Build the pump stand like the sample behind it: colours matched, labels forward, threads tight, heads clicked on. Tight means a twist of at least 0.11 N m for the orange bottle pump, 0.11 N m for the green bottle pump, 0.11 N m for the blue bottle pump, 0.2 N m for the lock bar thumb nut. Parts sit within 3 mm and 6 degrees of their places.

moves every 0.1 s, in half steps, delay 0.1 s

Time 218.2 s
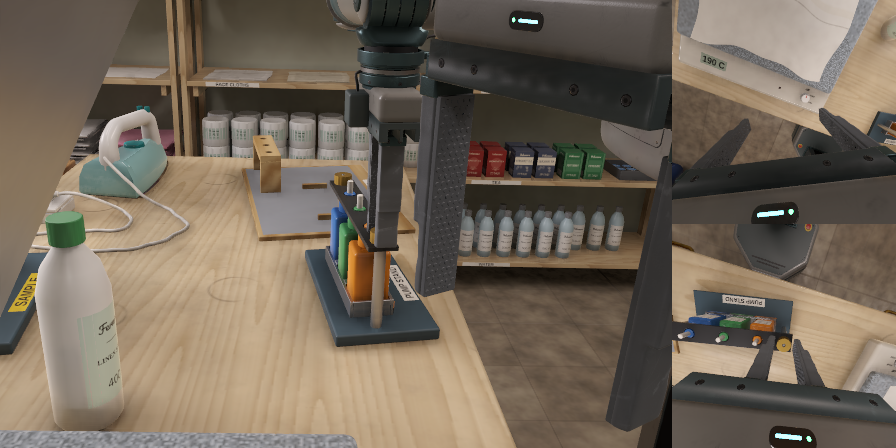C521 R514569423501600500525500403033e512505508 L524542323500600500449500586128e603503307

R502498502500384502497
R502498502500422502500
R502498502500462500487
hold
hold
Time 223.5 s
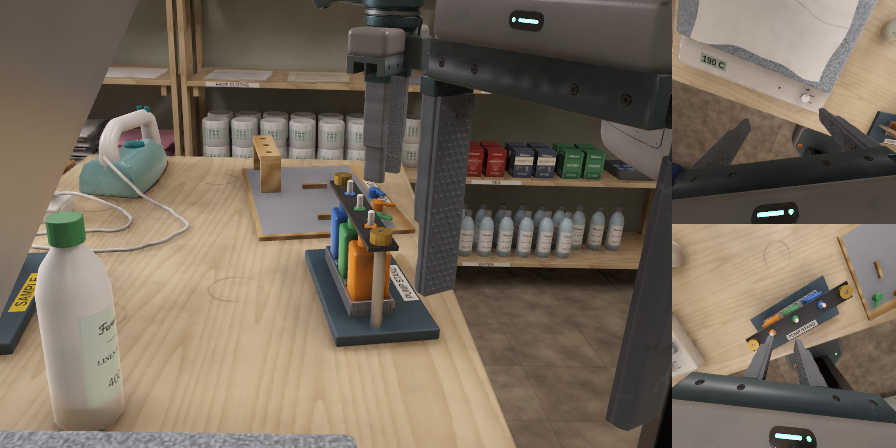C521 R515556444499600500547501588041e510496526 L524542324500600500449500586128e603503307

R510532649500496498500
R510532649
R510532649502498498504
R510532649502498498500
R510532649
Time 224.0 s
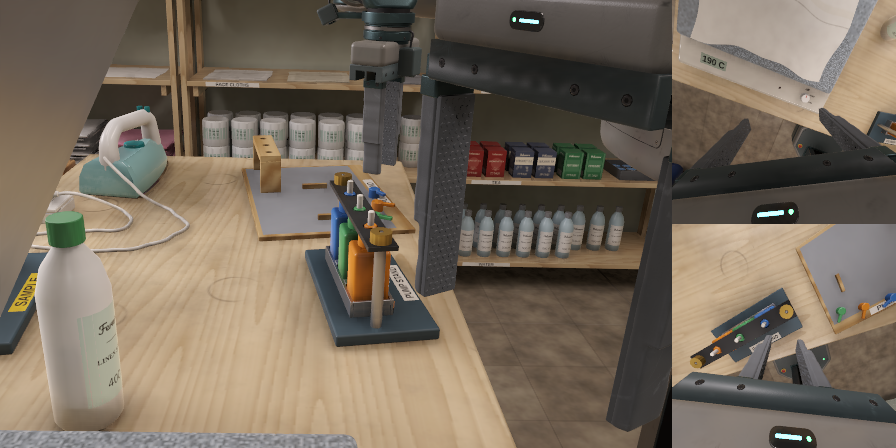C521 R517564479500600499545501589045e514503564 L524542323500600500449500586128e603503307

R510534649
R510536647500498500500
R508546633
R507558612502498500503
R506572582
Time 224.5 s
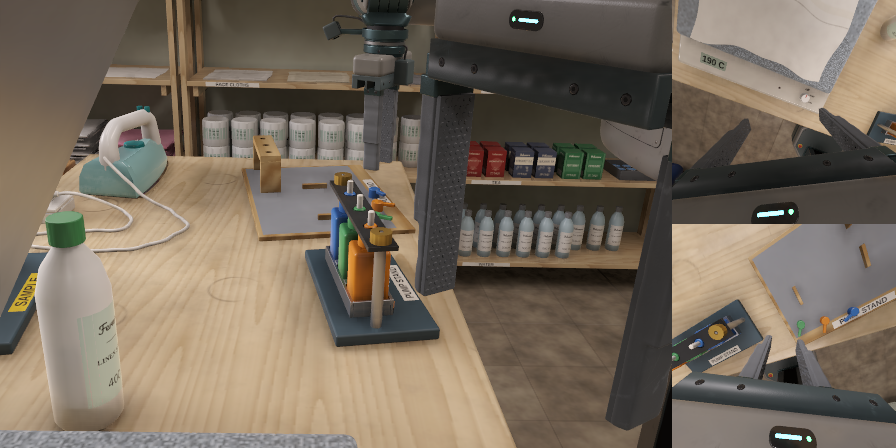C521 R518573508500600499544501590048e527511593 L524542324500600500449500586128e603503307

R504578555502498500500e534544542
R504574529e521538523
R502562514
R503540507500500500500
R501520504
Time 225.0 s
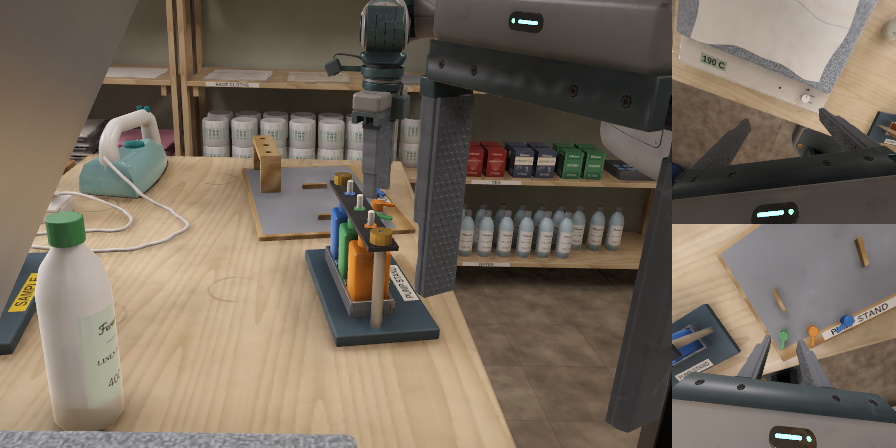C521 R519587515500600500543500590048e532518599 L524542323500600500449500586128e603503307

hold
hold
hold
R502512500500502500500
R500526500500504500500
R500542500
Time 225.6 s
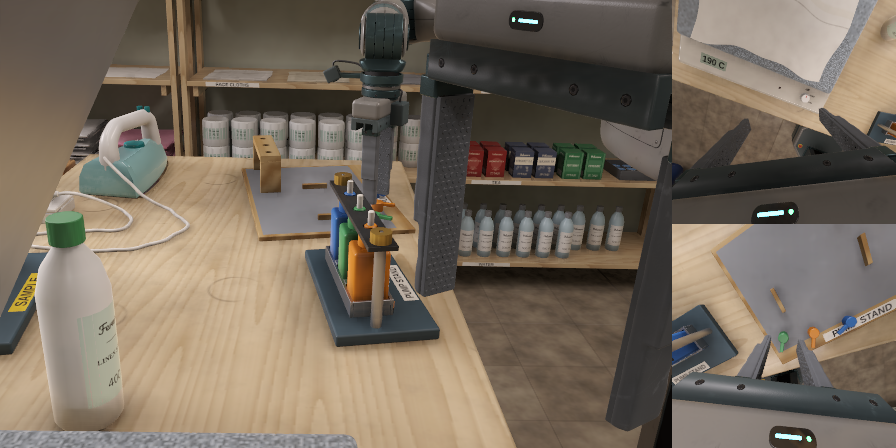C521 R518589515500600500543500590048e532519599 L524542323500600500449500586128e603503307

R500546502500504500488
R504542503
R502532502
R502520502
R502508502500500502500
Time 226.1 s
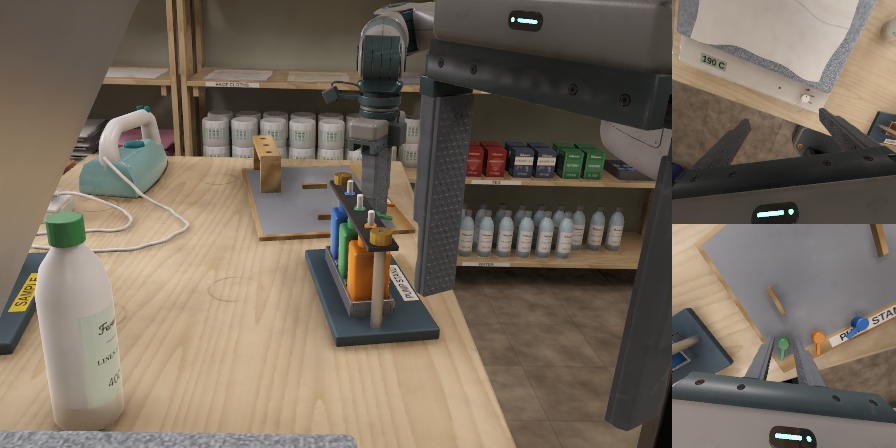C521 R518598515501600500545500589036e533525599 L524542323500600500449500586128e603503307

hold
R502498502500500500491
R502500502500500500500
hold
hold
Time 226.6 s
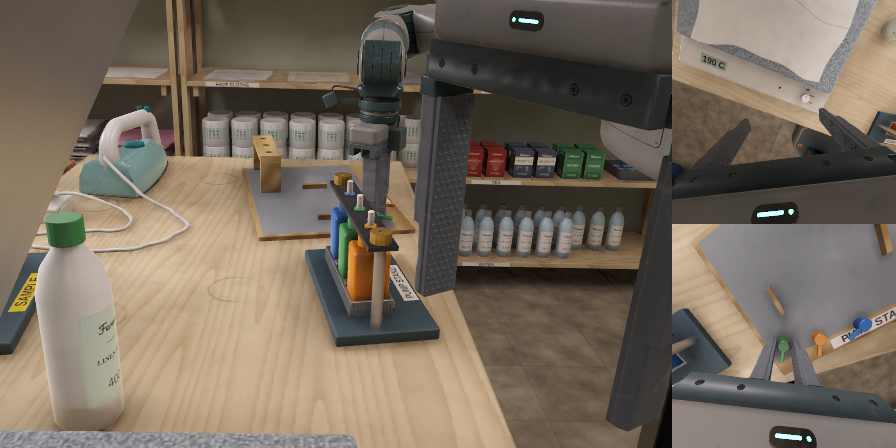C521 R518599515500600500545500589027e533526599 L524542323500600500449500586128e603503307

hold
R502498500500500500487
hold
hold
R502498502
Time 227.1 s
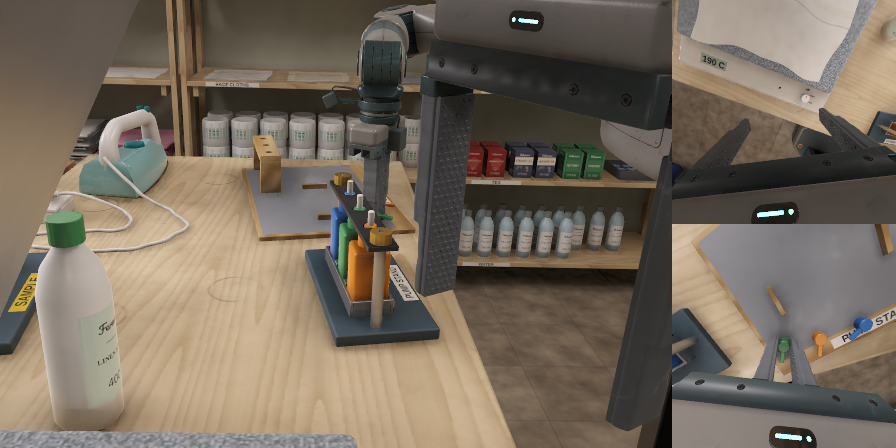C521 R518599515500600500545500589021e533526599 L524542323500600500449500586128e603503307

hold
R502498502500500500490
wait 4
R502500500
hold
hold
R504476503
R504450503
R502416502
R500394498e490436500
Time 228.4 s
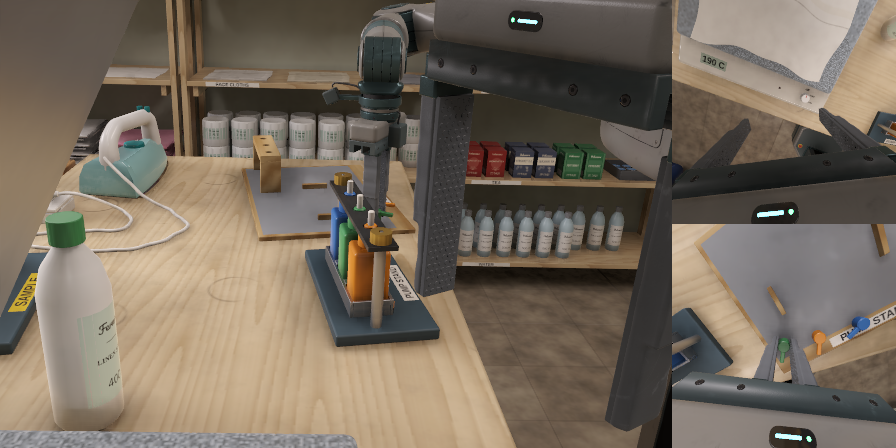C521 R518596515500600500545500589021e533524599 L524542323500600500449500586128e603503307

R500376486500496500500e481424489
R497370467500490500500e471418467 Le495496503
R492388432500480500500e449432434
R487412399500470500500e436446399 Le496498501
R484442374500462500500e430464376
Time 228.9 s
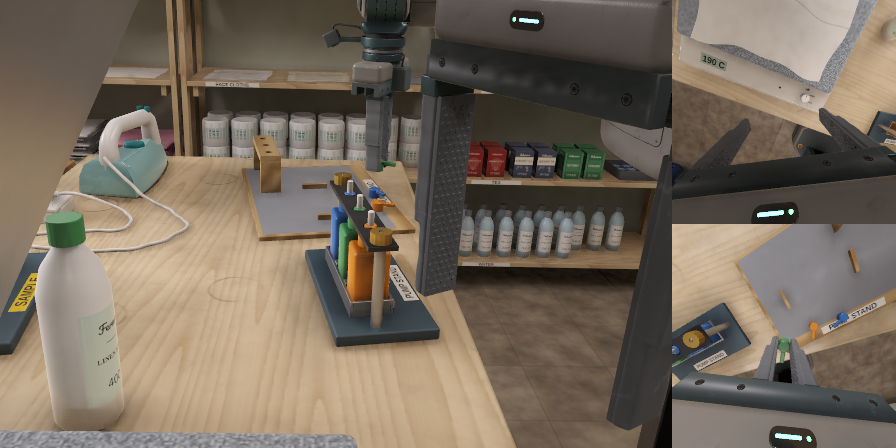C521 R517570508500600500539500592021e525507590 L524542324500600500449500586128e603502307

R482464362500458500500e432476360
R481474358500458500500
R481476356498458500500
R483478358498458502500
R483480360498458502500
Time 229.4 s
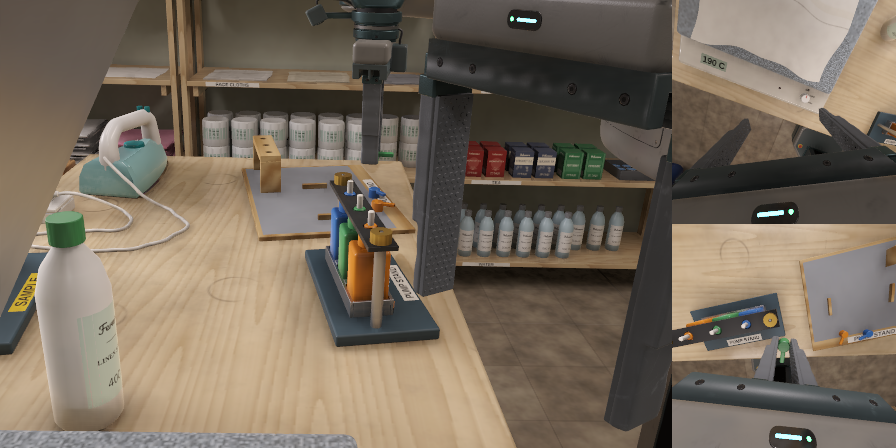C521 R513562478501600501510499600021e512502559 L524542323500600500449500586128e603502307

R483484370498460502500
R485490384498466502500
R489502413498474502500
R492512442498482502500
R496514471
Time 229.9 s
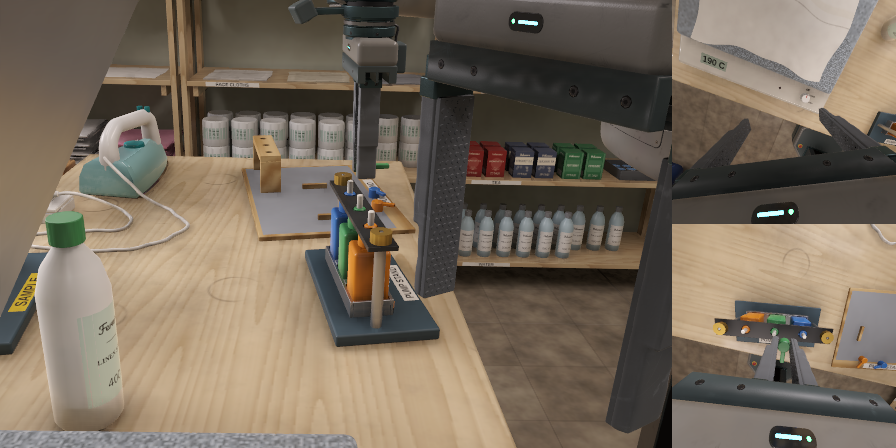C521 R510560454501600501485499599021e509501539 L524543323500600500449500586128e603502307

hold
hold
hold
hold
R502506502
R500514502
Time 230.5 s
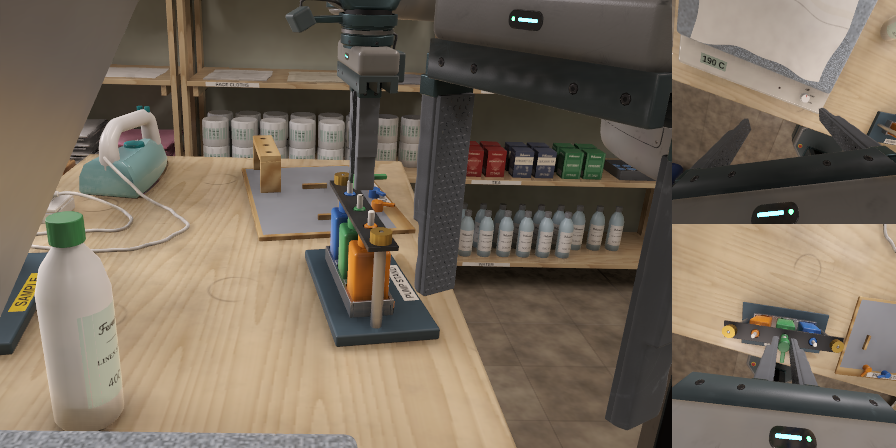C521 R509562450500600500481500598021e509502535 L524542323500600500449500586128e603502307

R500520502
R500518502
R502516502
R502514502
hold
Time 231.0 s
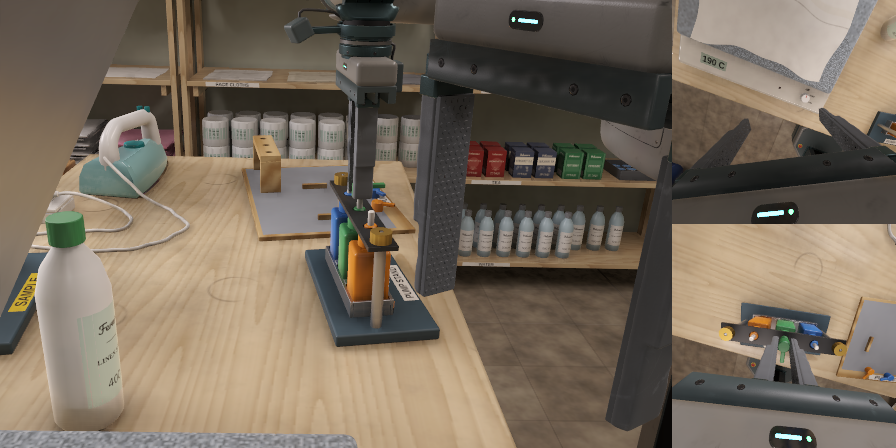C521 R509565450500600500481500598021e509505535 L524542323500600500449500586128e603502307

hold
hold
hold
R502502502
R502500502500500500510
R502500502500500500509
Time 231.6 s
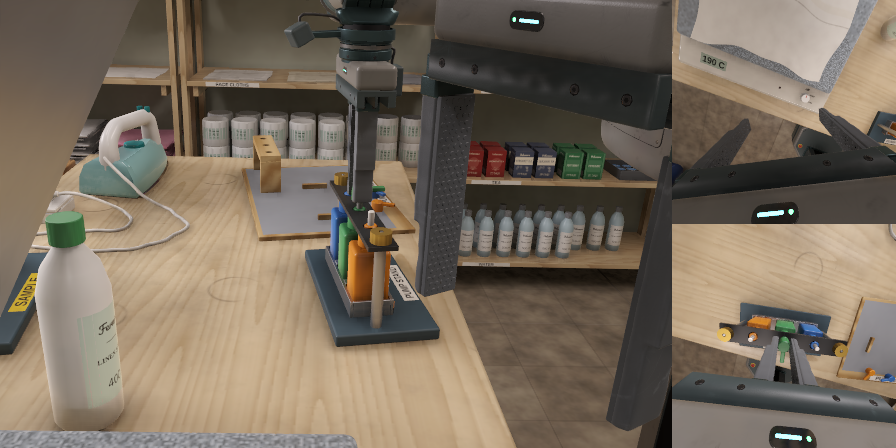C521 R508566450500600500481500598021e509505535 L524542323500600500449500586128e603502307

hold
hold
R504492503
R504476503
R506462503498500500497
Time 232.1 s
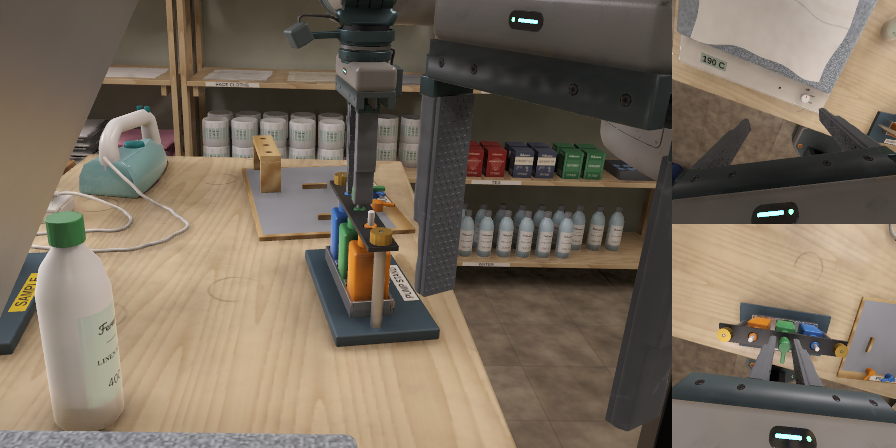C521 R509565450500600500481500598030e509505535 L524542323500600500449500586128e603502307

R504466501
R504480503500500500500
hold
hold
hold
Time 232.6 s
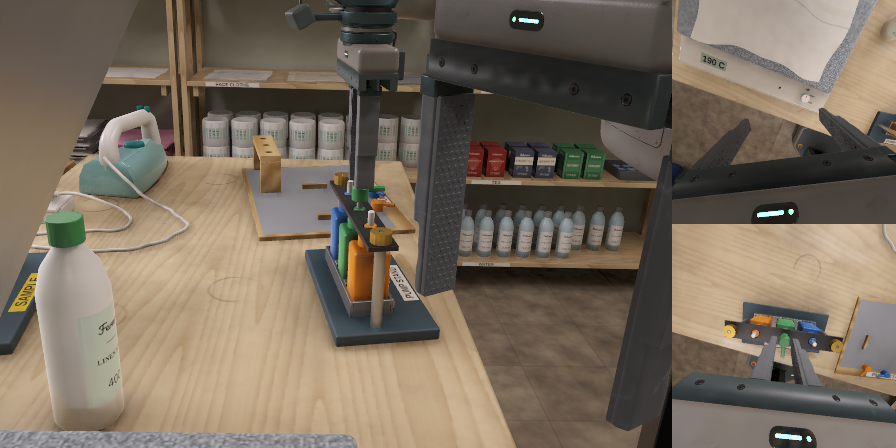C521 R509561450500600500481500598027e509502535 L524542323500600500449500586128e603502307

R504498501500500500473
hold
hold
R502498502
R502502502
R502510502
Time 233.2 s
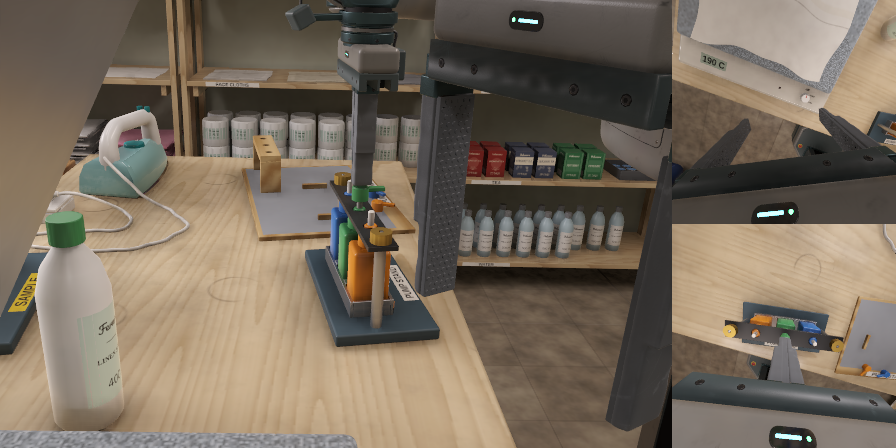C521 R509561450500600500481500598000e509502535 L524542323500600500449500586128e603502307

R502518502
R502524502
R502528502
R501534504
R501534504500500500500
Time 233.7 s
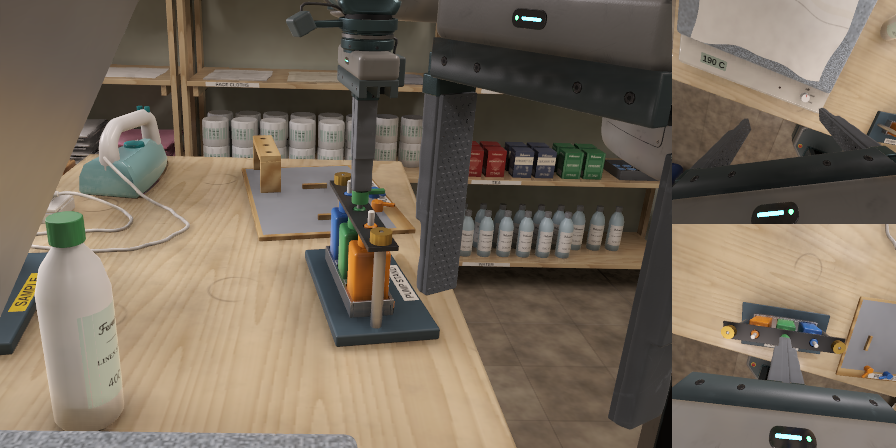C521 R509564450500600500481500598000e509503535 L525542324500600500449500586128e603502307

R501530504
hold
hold
R501516504
R501502504
R501490504
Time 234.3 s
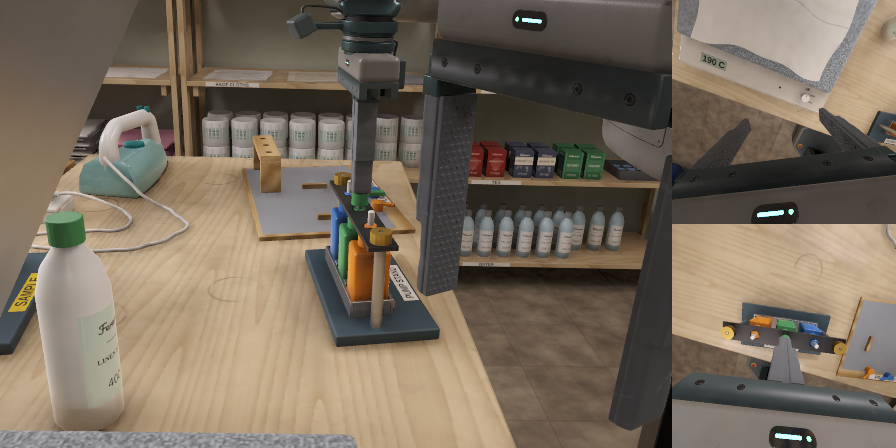C521 R509564450500600500481500598000e509504535 L525542323500600500449500586128e603502307

R504480503
R504478503
hold
hold
hold
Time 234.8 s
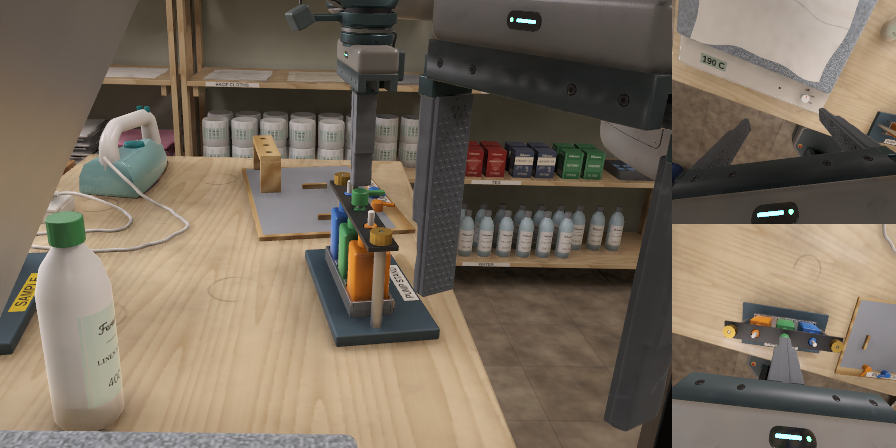C521 R509561450500600500481500598000e509502535 L524542323500600500449500586128e603502307

hold
R504488517500502500500
R507480535500506500510
R512484569500512500509
R515500599500516500506
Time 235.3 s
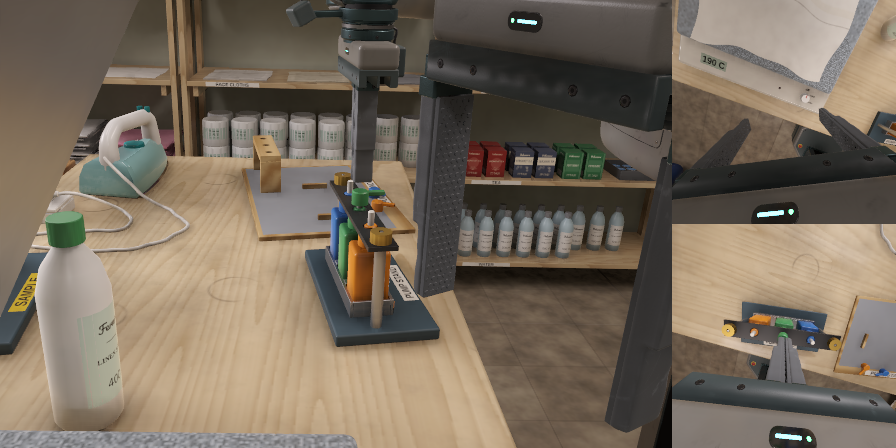C521 R509560452500600500482500598010e509501537 L524542323500600500449500586128e603502307

R520520624500520500500
R522532639500522500507
R523538643500522500500
R523538645500522498507
R523538645500524498500
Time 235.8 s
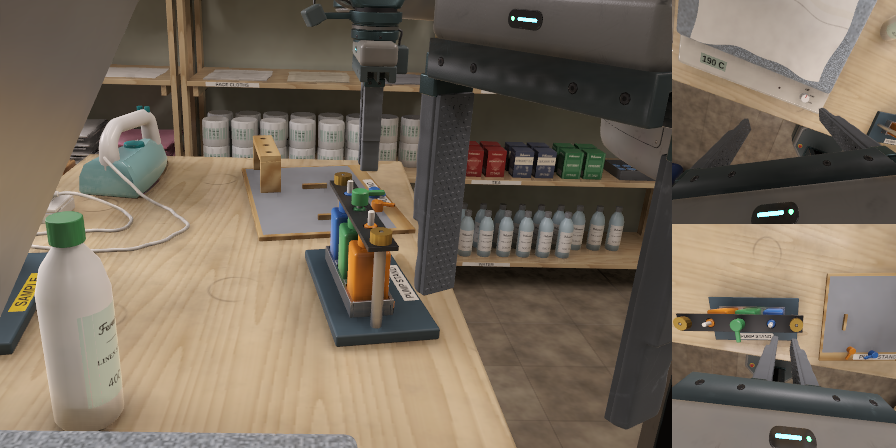C521 R513563477499600500496500600023e513504562 L524542324500600500449500586128e603502307

R523538645500524498507
R525538645502524500500e569522634
R523538643502524500507e578518629
R523540641502522500500e588520628
R522546635500522498504e592524615
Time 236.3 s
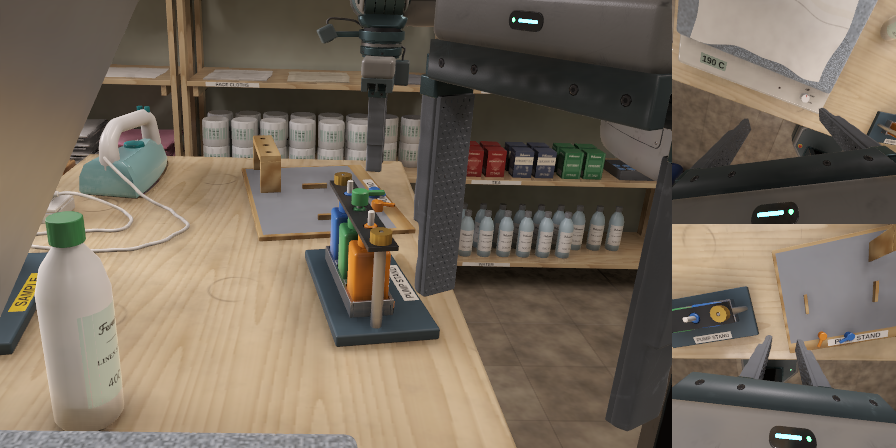C521 R517573510500600499515501599044e530511597 L524542324500600500449500586128e603502307

R519556616500518498500
R515562589500514500500
R510562556502510500500
R506556529
R504538513
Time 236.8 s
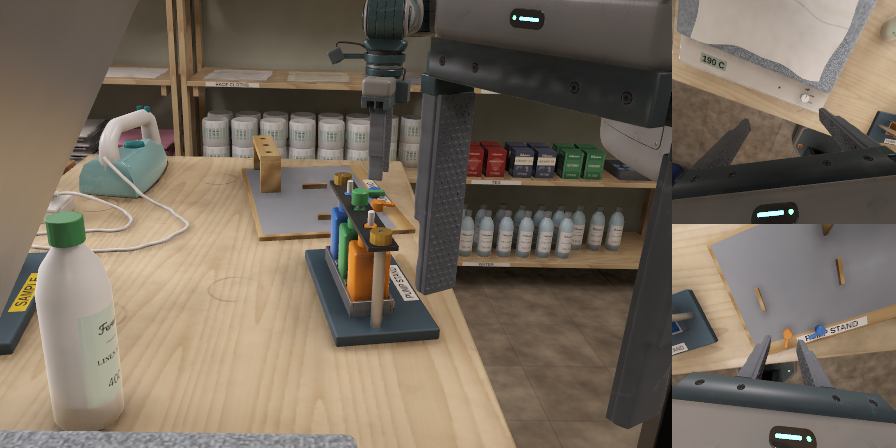C521 R521585530500600500527500596048e544517612 L524542324500600500449500586128e603503307

hold
R502504502
hold
hold
R502512500500498500500
R500528500
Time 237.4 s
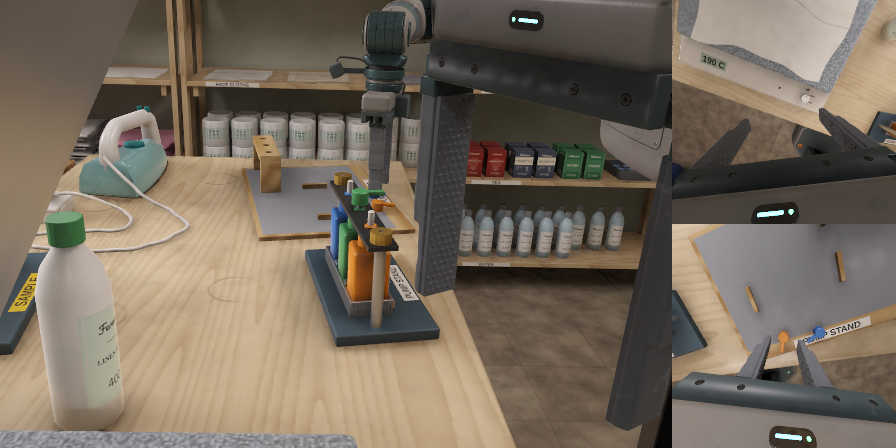C521 R521588531500600500527500596048e545519613 L524542323500600500449500586128e603503307

R500542502
R500546502500498500488
R502542502
R502534500
R502520502
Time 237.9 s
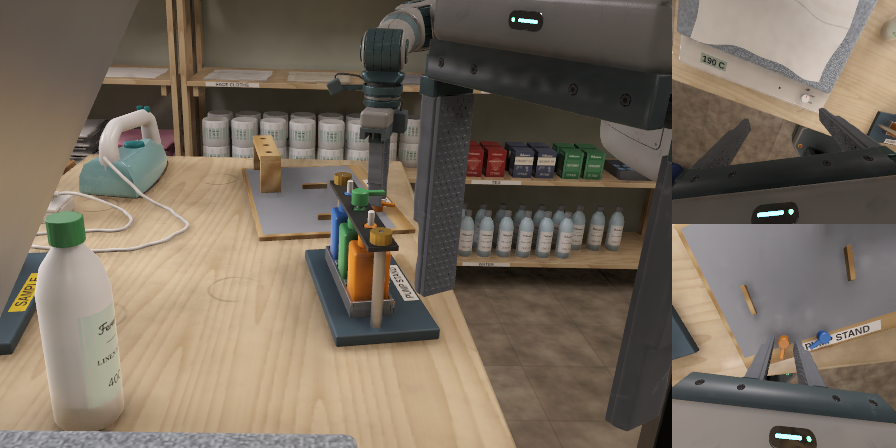C521 R520596531501600500526499597036e545523612 L524542323500600500449500586128e603503307

hold
hold
R502498502498500502491
hold
hold
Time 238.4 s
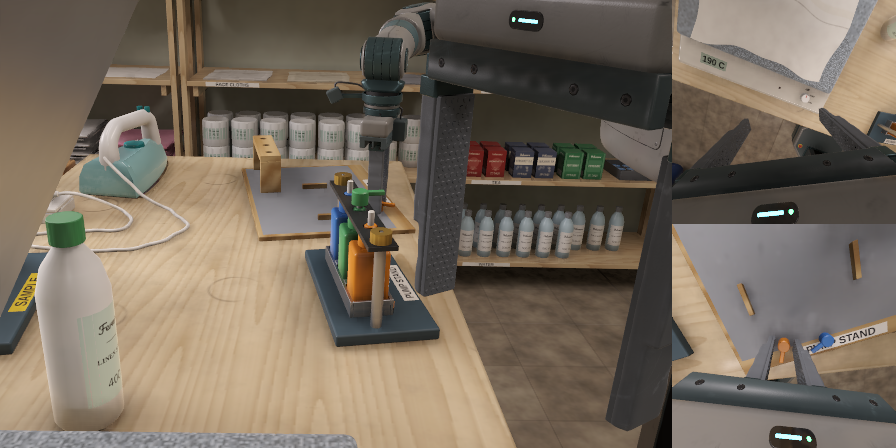C521 R520599531500600500526500597027e546525612 L524542323500600500449500586128e603503307

R502498500500500500500
R502500500500500500487
hold
hold
hold
R502478502e496484497
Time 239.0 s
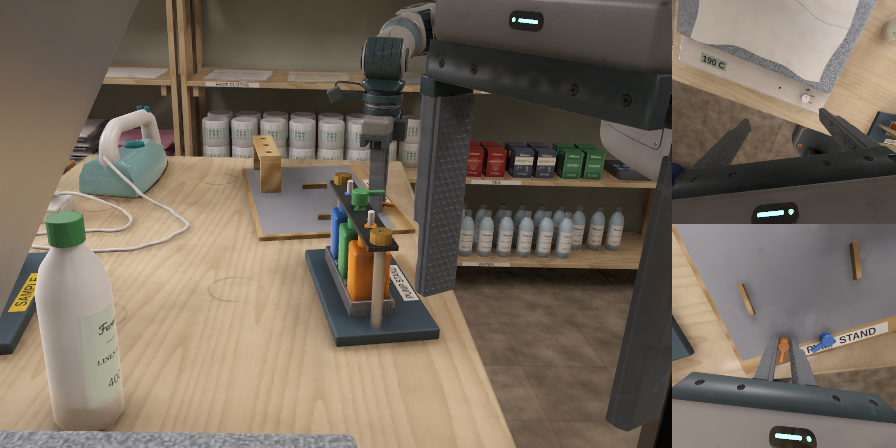C521 R520599531500600500526500597021e545525612 L524542323500600500449500586128e603503307

R502454500500500500490e492468497
R500420488500498500500
R500402472500496500500
R497396439500492500500
R494406408500488500500
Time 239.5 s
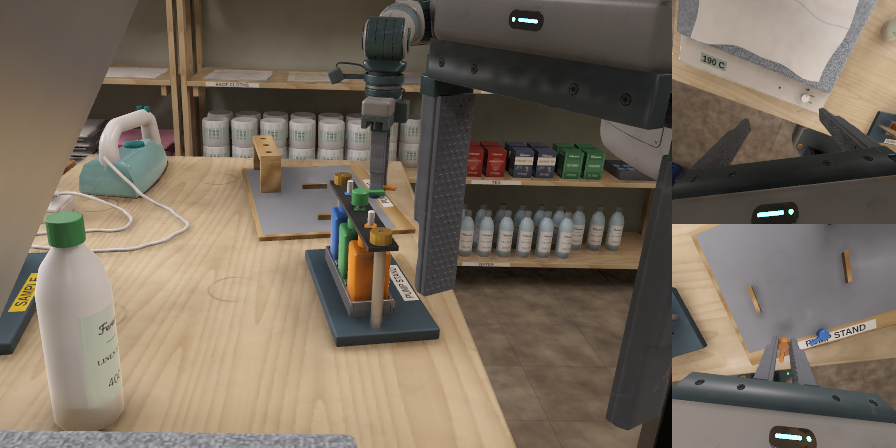C521 R520588529500600500525500597021e543519611 L524542324500600500449500586128e603502307

R491426381500484498500
R490442367500482498500e404466374
R488452361500480500500
R491456359500480500500
R491456359498480502500
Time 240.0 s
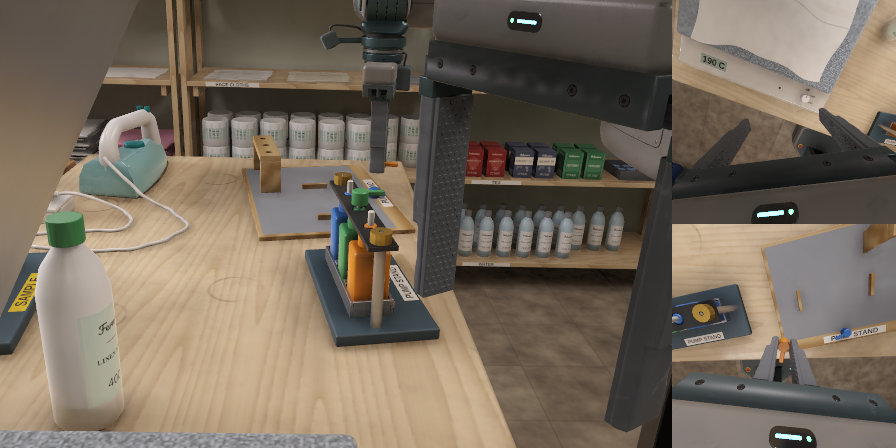C521 R518573505501600501514499599021e525510589 L524542323500600500449500586128e603502307

R491458359498482500500
R489456359498482502500
R489456359498482502500
R491456359498480502500
R491458359498480502500
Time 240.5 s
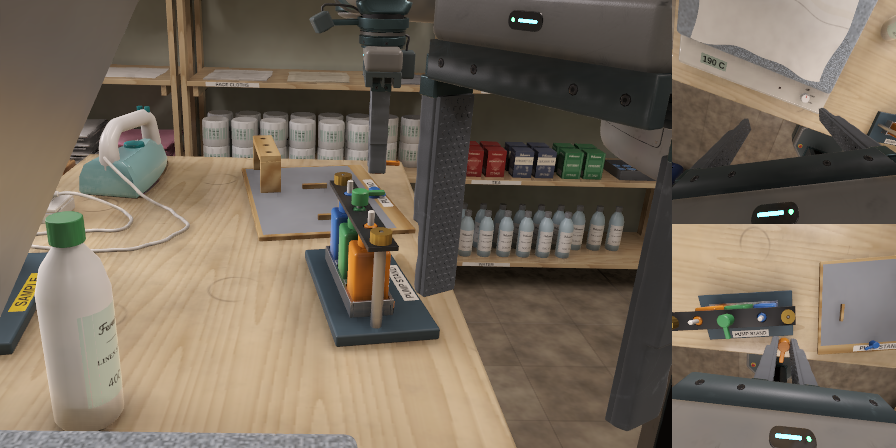C521 R515564475501600501500499600021e512505559 L524542323500600500449500586128e603502307

R490458361500480500500
R490464363500482502500
R490482375498484502500
R494506394498486502500
R496528431498490502500
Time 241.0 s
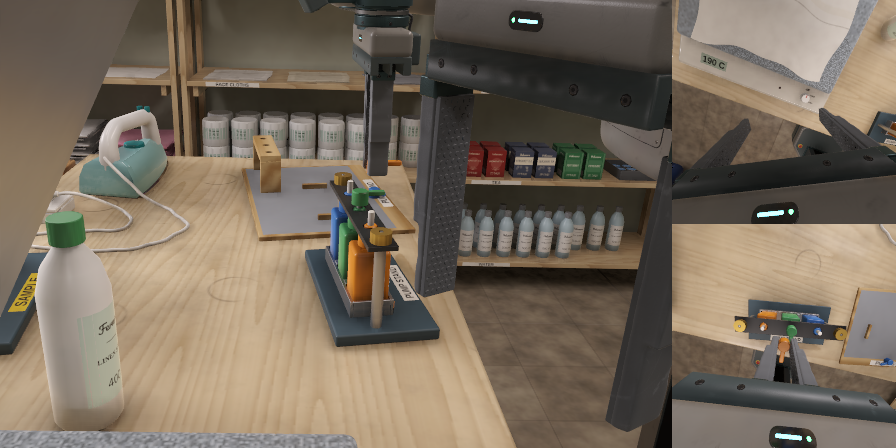C521 R513556442500600501485499599021e510499524 L524542323500600500449500586128e603502307

R497540465
R500532490498498502500
hold
R502502502
hold
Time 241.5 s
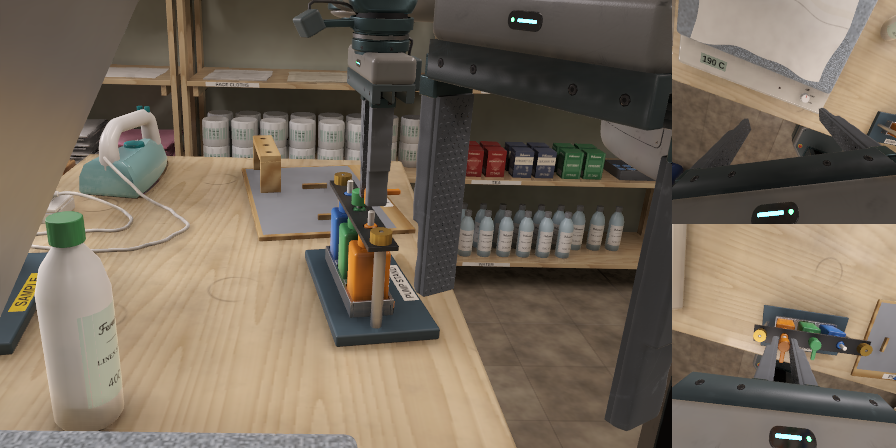C521 R512562435500600500481500598021e510502520 L524542324500600500449500586128e603502307

hold
R500506502500498500500
R500514502500496500500
R500518502
R502518502
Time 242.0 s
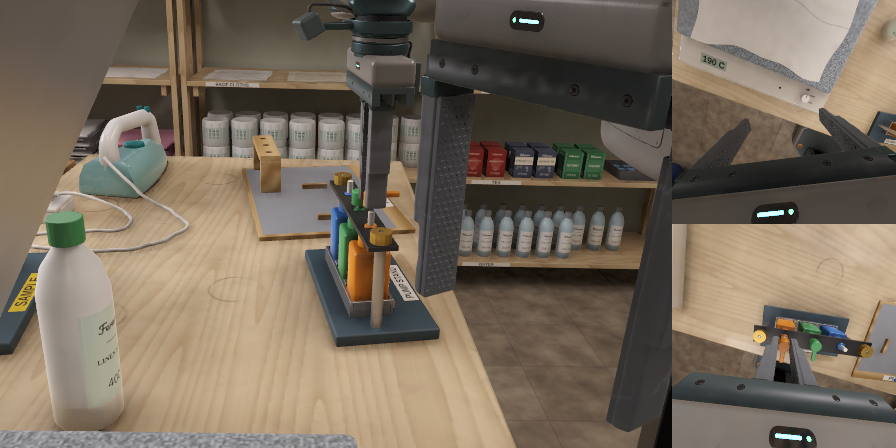C521 R512563435500600500480500598021e510503520 L524542323500600500449500586128e603502307

R502516502500498500500
R504516503
hold
hold
hold
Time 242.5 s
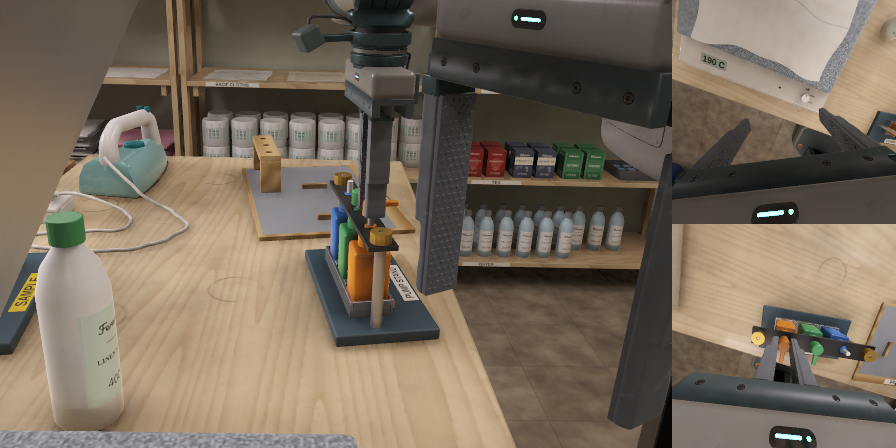C521 R512566435500600500479500598021e510505520 L525542324500600500449500586128e603502307

hold
R502504502
R502500502500500500510
R502500502500500500509
hold
hold
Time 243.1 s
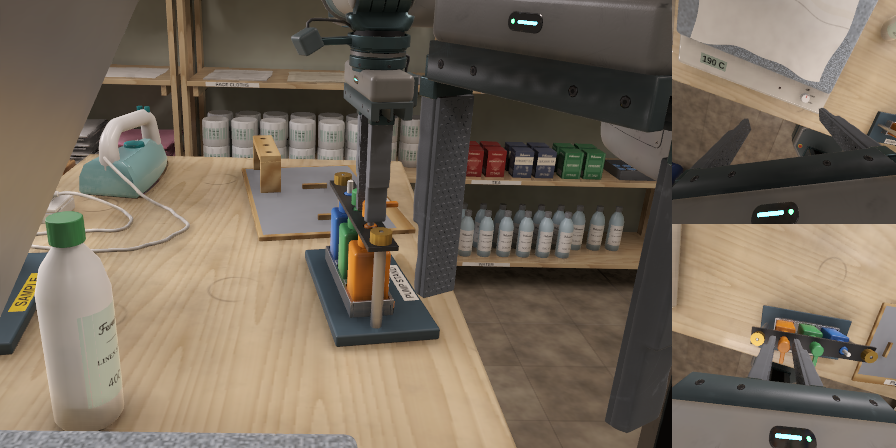C521 R511566435500600500479500598030e510505520 L524543323500600500449500586128e603502307

R504492503
R504476503
R504462503500500500497
R504464503
hold
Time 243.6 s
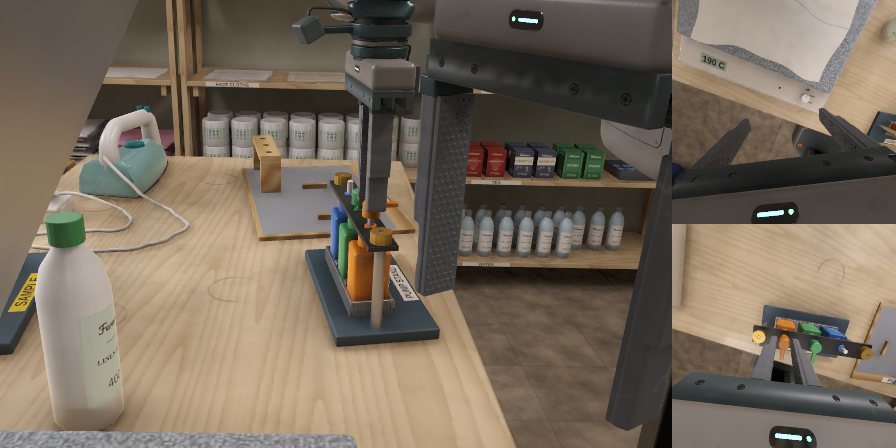C521 R512562435500600500479500598027e510503520 L524542323500600500449500586128e603502307

hold
hold
R502498502498500500473
hold
hold
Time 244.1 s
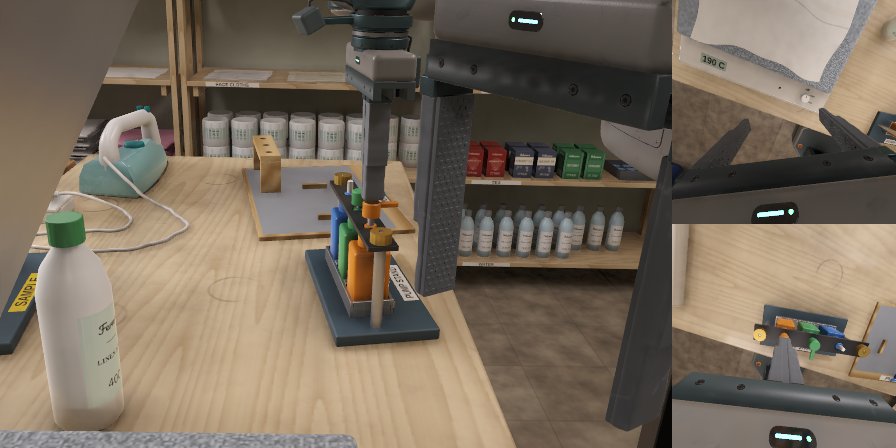C521 R512561435500600500479500598000e510502520 L524542323500600500449500586128e603502307

hold
hold
R502506500
R502516500
R502522502
R502524502
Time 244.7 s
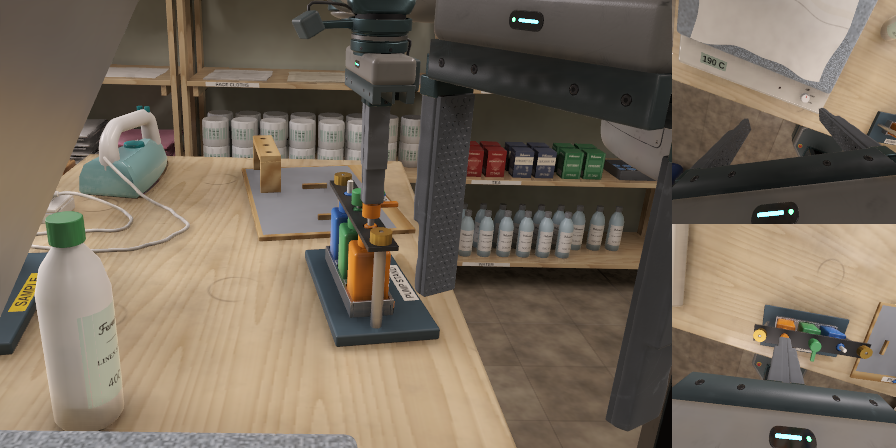C521 R512562435500600500479500598000e510502520 L524542323500600500449500586128e603502307

R502532502
R502540502
hold
hold
hold
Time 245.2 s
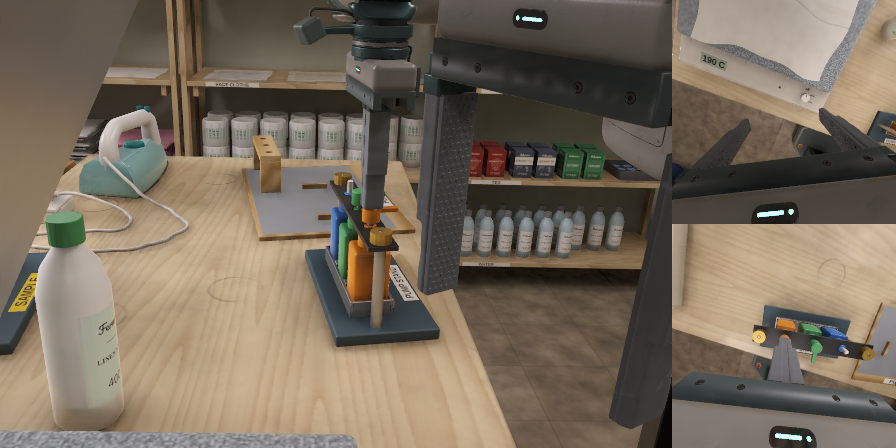C521 R512564435500600499479501598000e510504520 L525542324500600500449500586128e603502307

R502516502
R502502502
R502490502
R502480502
R504478503
hold
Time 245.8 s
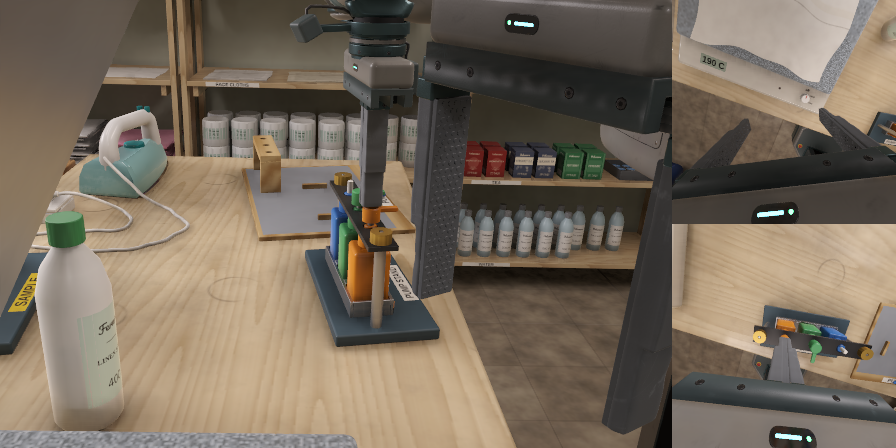C521 R511562435501600500479500598000e510503520 L524543323500600500449500586128e603502307

hold
hold
hold
R502486516500504500500
R505474535500510500510
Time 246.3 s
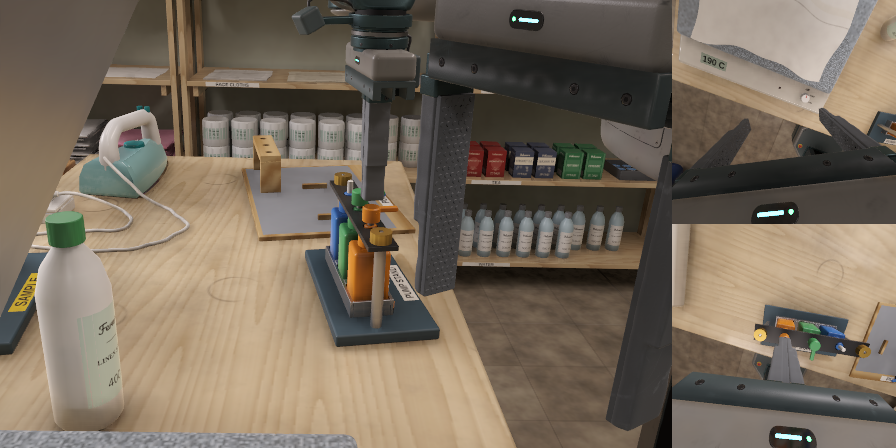C521 R512561435500600500479500598000e510502520 L524542323500600500449500586128e603502307

R506474568500520502508
R510488597500528500508
R512504625500538500500
R513514642500542498505
R512518649500544500500
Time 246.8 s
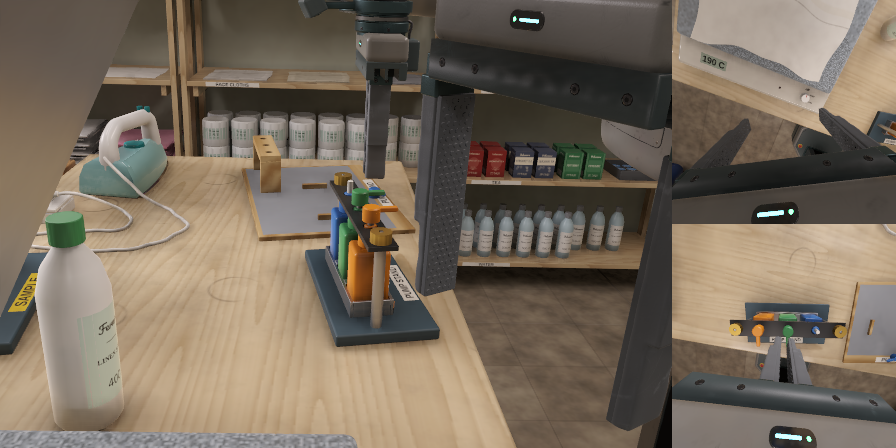C521 R513559455500600499500501600016e510501541 L524542324500600500449500586128e603502307

R514520652502544498506
R514520652502546498500
R514520652502546498505
R514520652502546498500
R514520652502544500505e559512644
